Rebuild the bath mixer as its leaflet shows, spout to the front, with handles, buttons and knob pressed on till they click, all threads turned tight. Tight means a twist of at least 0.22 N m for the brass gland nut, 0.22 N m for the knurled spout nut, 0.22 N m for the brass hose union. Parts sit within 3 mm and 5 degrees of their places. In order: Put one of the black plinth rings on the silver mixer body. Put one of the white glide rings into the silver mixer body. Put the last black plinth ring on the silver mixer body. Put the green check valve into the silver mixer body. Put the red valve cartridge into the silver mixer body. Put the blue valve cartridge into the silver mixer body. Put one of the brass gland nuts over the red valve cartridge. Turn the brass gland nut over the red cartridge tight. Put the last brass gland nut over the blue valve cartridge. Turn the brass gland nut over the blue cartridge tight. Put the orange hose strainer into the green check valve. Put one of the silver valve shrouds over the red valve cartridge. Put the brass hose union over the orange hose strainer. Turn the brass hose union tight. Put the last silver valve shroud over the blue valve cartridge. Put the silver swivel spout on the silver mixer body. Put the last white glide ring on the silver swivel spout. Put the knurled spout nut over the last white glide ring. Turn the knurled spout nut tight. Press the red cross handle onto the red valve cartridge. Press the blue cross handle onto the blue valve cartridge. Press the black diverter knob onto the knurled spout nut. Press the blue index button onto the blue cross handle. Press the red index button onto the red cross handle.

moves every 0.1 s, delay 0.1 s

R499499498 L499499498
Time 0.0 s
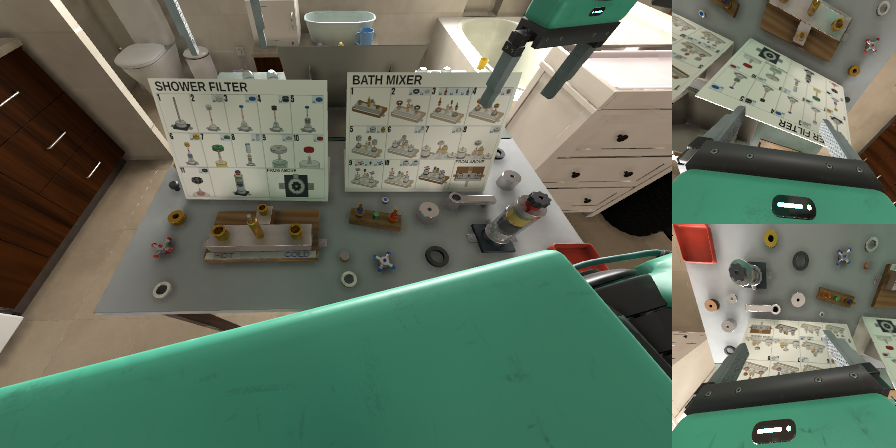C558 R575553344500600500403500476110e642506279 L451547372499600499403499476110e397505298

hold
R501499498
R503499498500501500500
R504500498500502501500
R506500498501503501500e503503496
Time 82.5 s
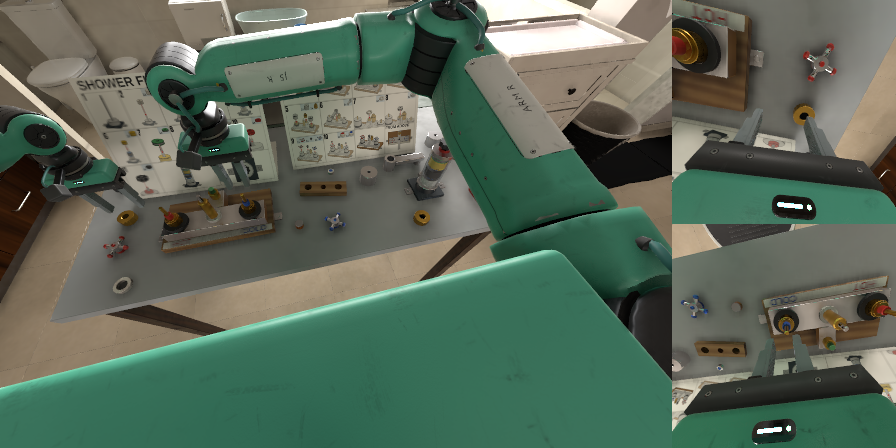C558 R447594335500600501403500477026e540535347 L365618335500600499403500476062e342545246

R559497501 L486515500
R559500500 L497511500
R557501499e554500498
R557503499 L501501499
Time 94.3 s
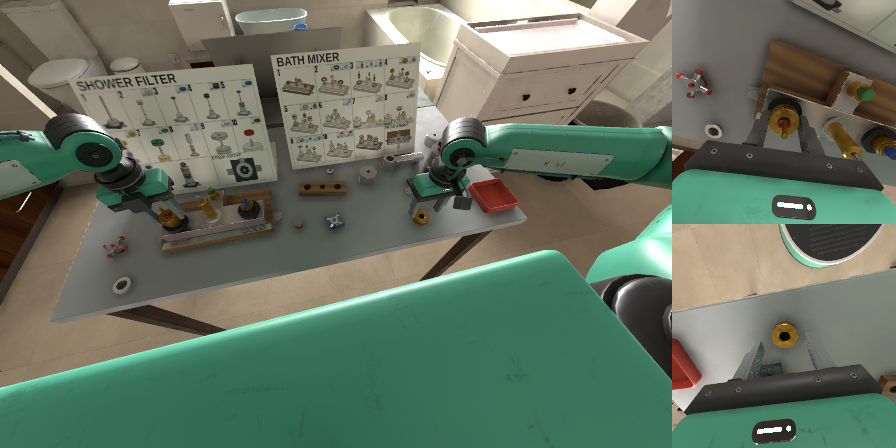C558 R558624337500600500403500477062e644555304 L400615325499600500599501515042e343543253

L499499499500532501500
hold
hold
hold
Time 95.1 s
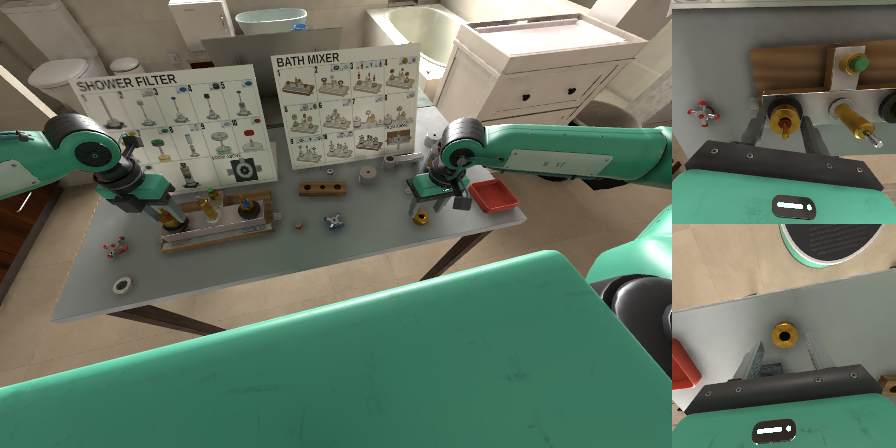C558 R558624337500600500403500477062e644555304 L399616325500600499598501519051e343543253

L500499499501444500500
L500499499500444500500
L500500499500443499500e501498502
L500500499500444500500
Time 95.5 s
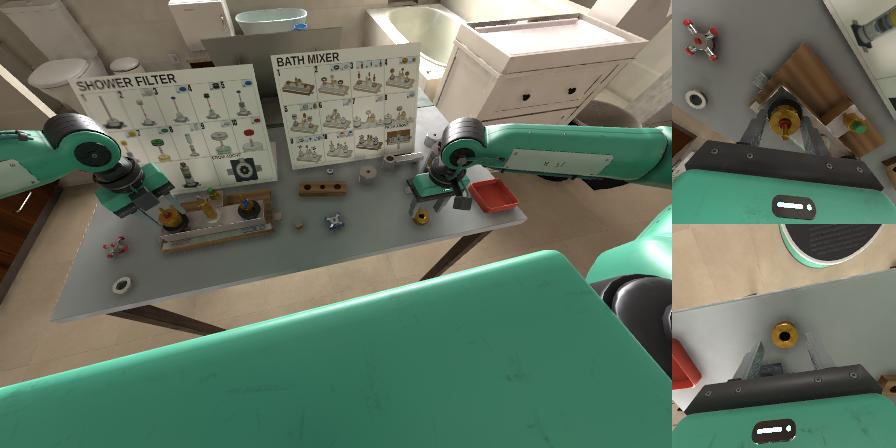C558 R558624337500600500403500477062e644555304 L399615325499600500561501579051e343543252

L500499499500444500500
L501499499500444500500e501499503
L500499499501443500500
L500499499501443500500e502497503
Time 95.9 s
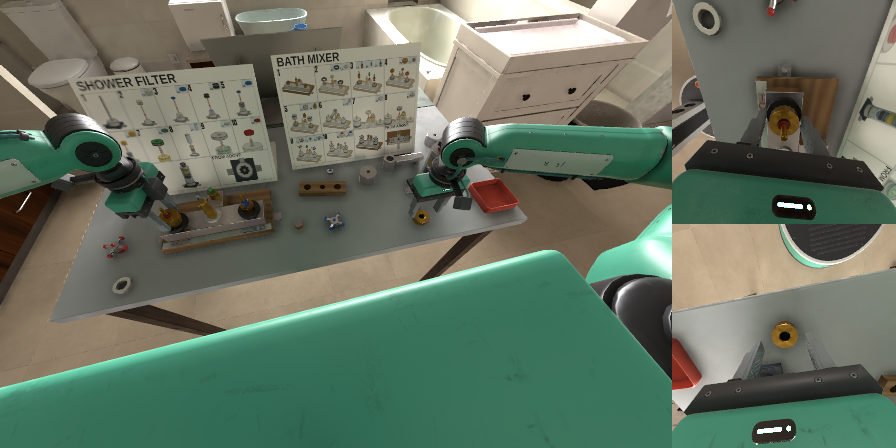C558 R558624337500600500403500477062e644555304 L400616325499600499473500596051e343542253

L500499499500444499500
L500499500500444499500
L500500499500444499500e501499502
L500499499501443500500
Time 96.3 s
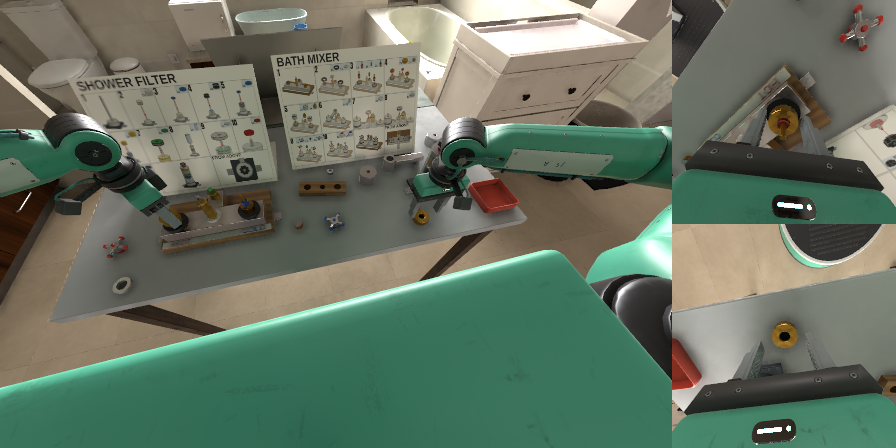C558 R558624337500600500403500477062e644555304 L399615325499600499411500546051e344542253

L501498499501444500500
L500499499500443500500e500498501
L500500499500443499500
L500500499500443499500e501498502
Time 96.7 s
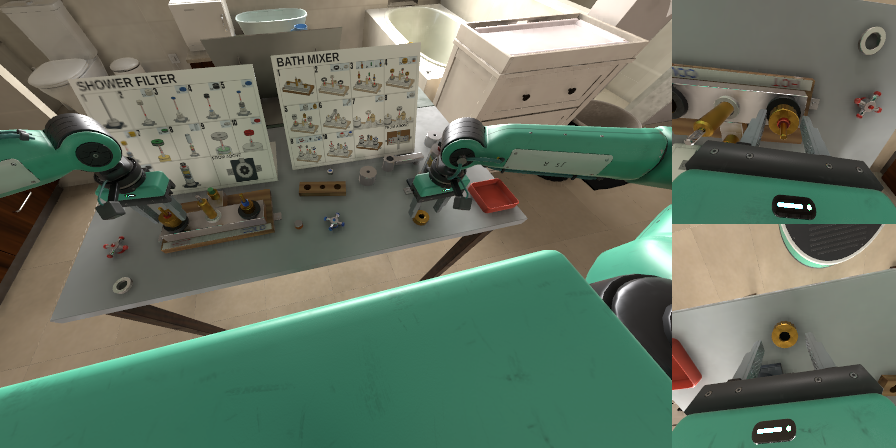C558 R558624337500600500403500477062e644555304 L400615325499600500403499475051e344541253

L500500499500444499500
L500499499501445500500
L500499499501444500500e502498503
L500499499500444500500
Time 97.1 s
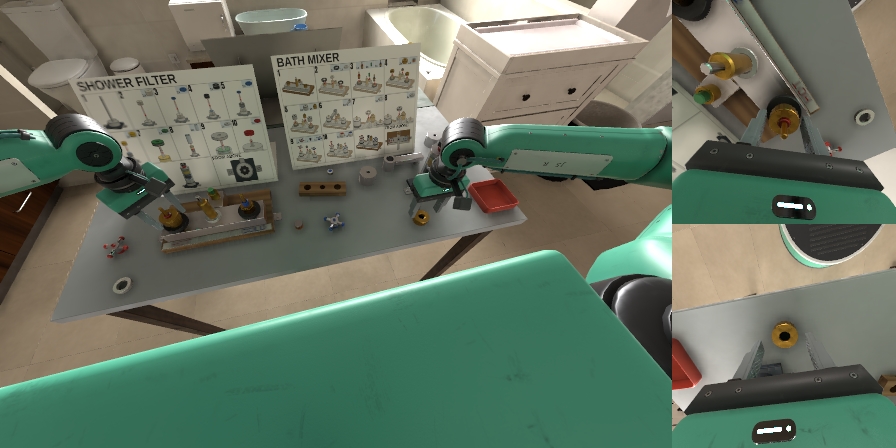C558 R558624337500600500403500477062e644555304 L400616325499600500453499412051e344541253

L500499499500444499500
L501499499501448499500e501498501
L500499499501467500500
L500499499500487500500
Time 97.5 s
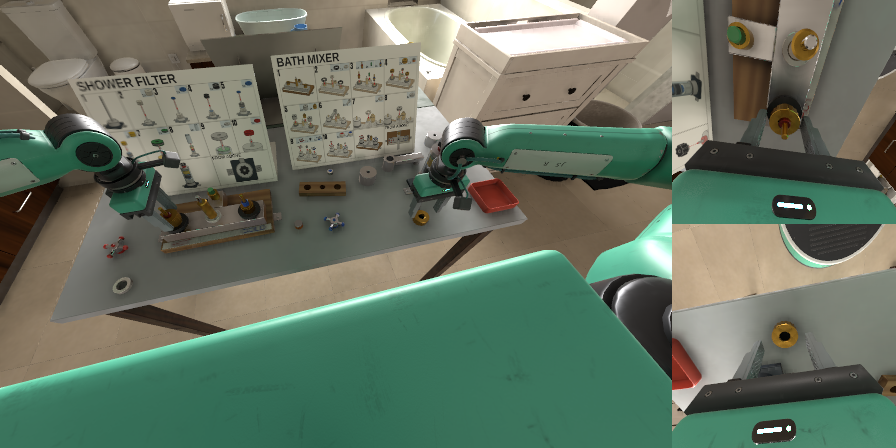C558 R558624337500600500403500477062e644555304 L400616325500600499531500405051e344540253

hold
L500499499500500500460
L500499499500500500460
L500499500501500500460
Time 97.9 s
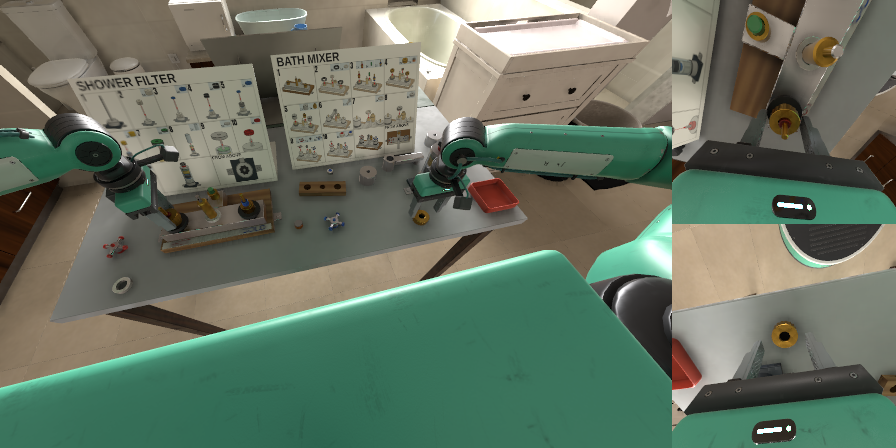C558 R558624337500600500403500477062e644555304 L400615325499600499542500409041e344540253

hold
L500499500500504500500
L500499500500523500500
L500499500500544500500
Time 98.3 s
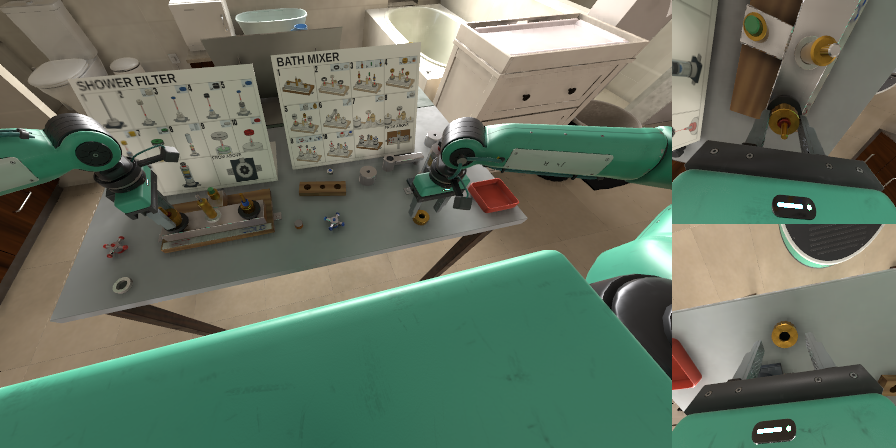C558 R558624337500600500403500477062e644555304 L400615325500600499536500407041e344540253

L500499499500554501500e500500501
L500499499500556501500
L500499499500557501500
L500499499500557500500e501500502
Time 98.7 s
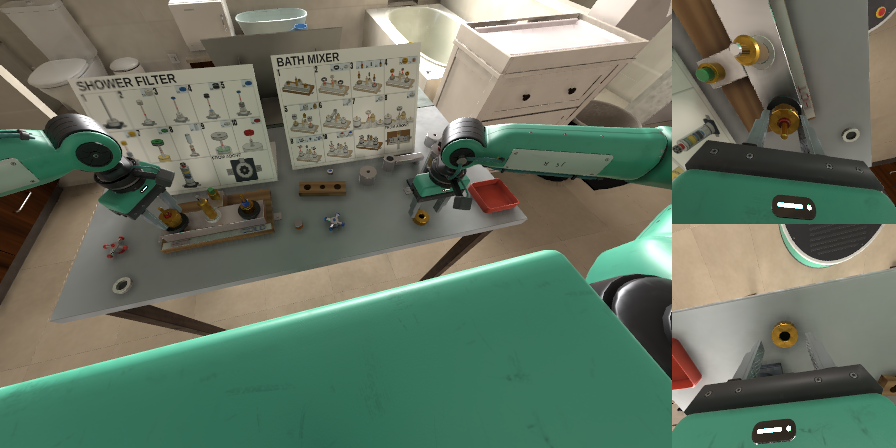C558 R558624337500600500403500477062e644555304 L400616325499600500460499408041e344541253

L500499499500556501500
L500499499500556501500
L500499499499556501500e500501502
L500499498499556501500
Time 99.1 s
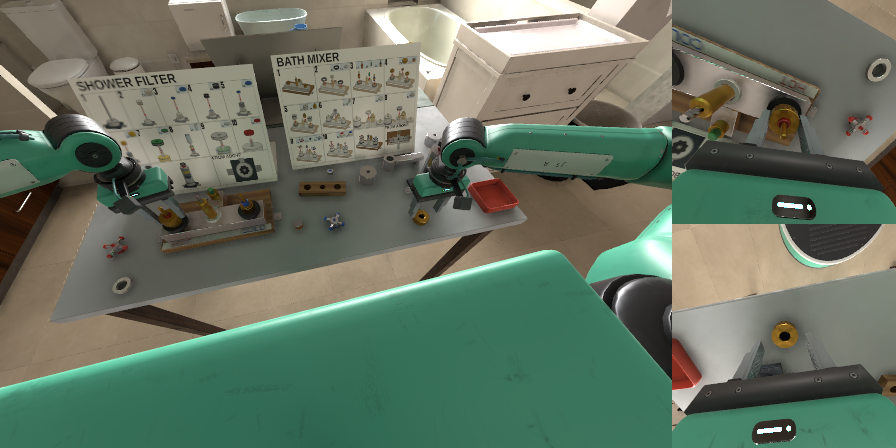C558 R558624337500600500403500477062e644555304 L400616325500600500406500467041e344541253

L500499498500557501500e501499502
L499499498500557501500
L499499498500557501500
L499499499500556502500e500500502
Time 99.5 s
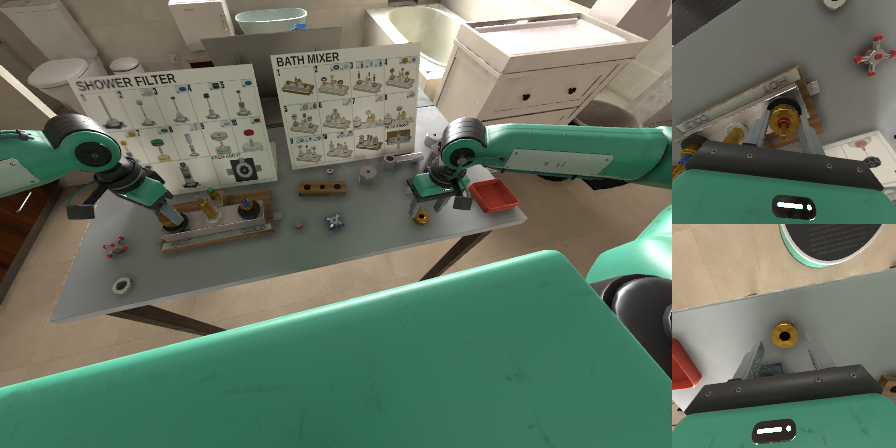C558 R558624337500600500403500477062e644555304 L400616325501600500417501556041e343542252

L499499499500556502500
L499499499500556501500e500499501
L499499499501557501500
L498499499501557501500
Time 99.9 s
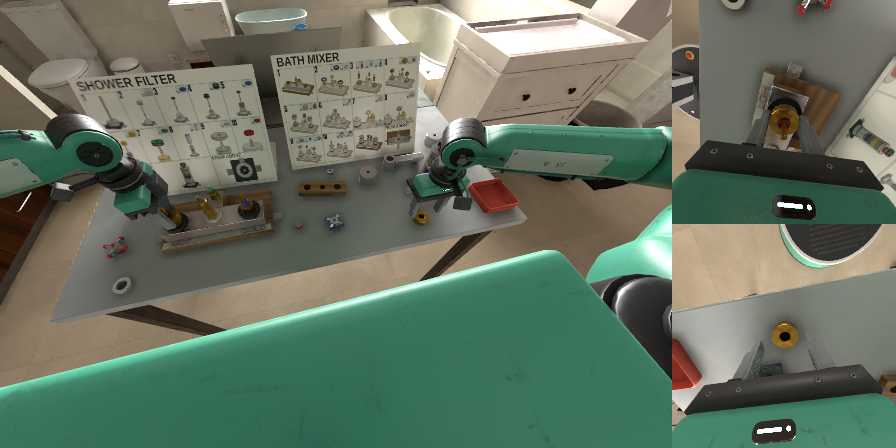C558 R558624337500600500403500477062e644555304 L400616325500600499476501597041e343542253

L498499499500556501500e500499501
L498499499500556501500
L498499500501555501500
L499499500500557501500e500500501
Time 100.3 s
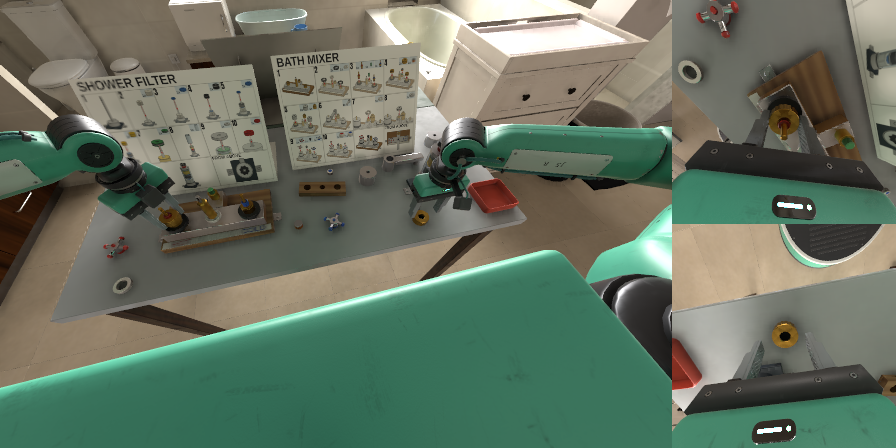C558 R558624337500600500403500477062e644555304 L400616325500600499555501584041e343543253

L499499500500557501500
L499499500500557501500e500499501
L499499500500556501500
L499499500500553501500
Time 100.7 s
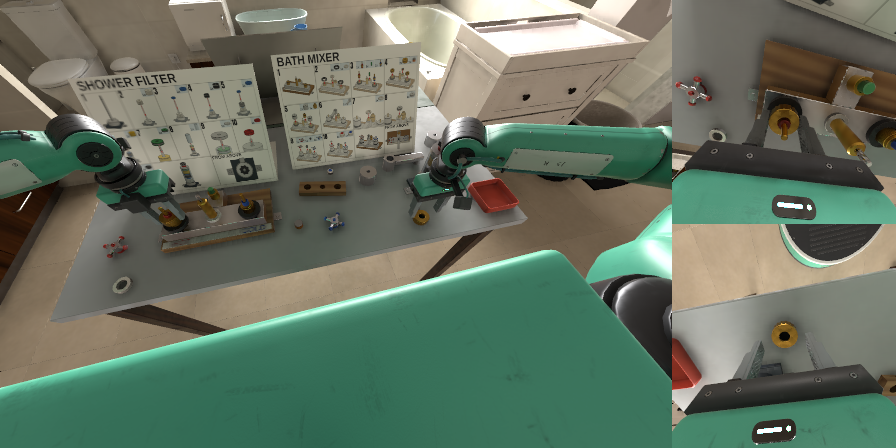C558 R558624337500600500403500477062e644555304 L400616325500600499599500516041e343543253

L499499500501533501500
hold
hold
L499499500500500500500
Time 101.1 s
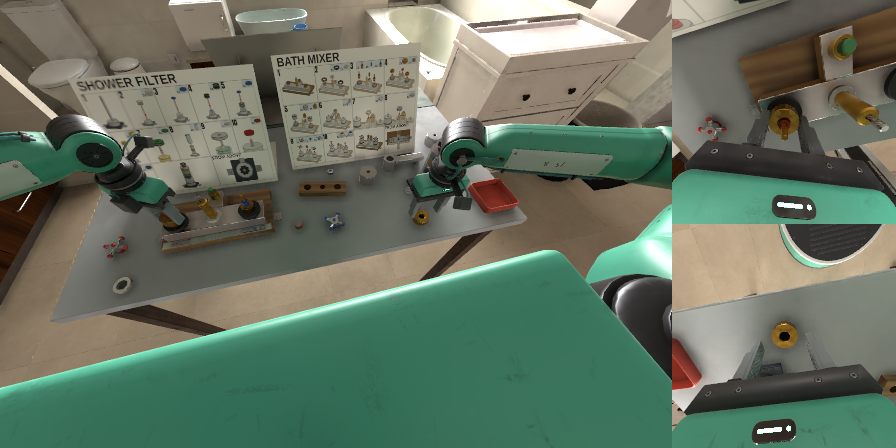C558 R558624337500600500403500477062e644555304 L400616325500600499597500477041e343544253

Le501497502
hold
hold
L499499500501476500510
L499499500501453500509e502498503
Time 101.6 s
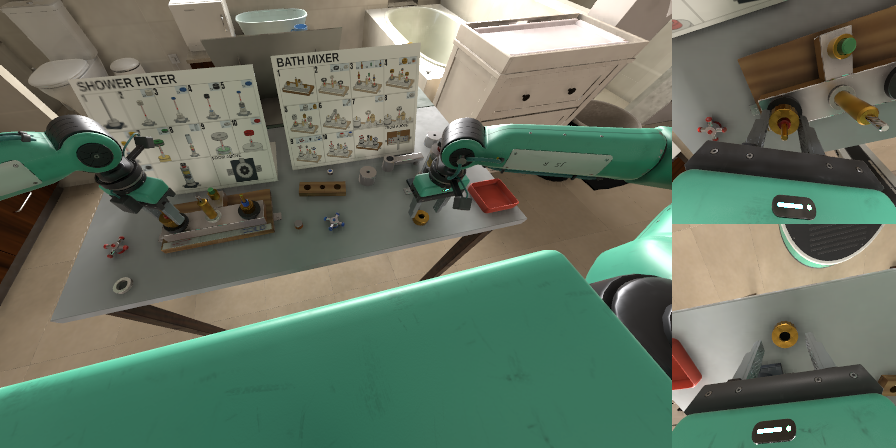C558 R558624337500600500403500477062e644555304 L400616325500600499598500479043e343544253

L500499499500444500500
L501499499500444500500
L501500499500445500500e501500503
L500499499500444500500
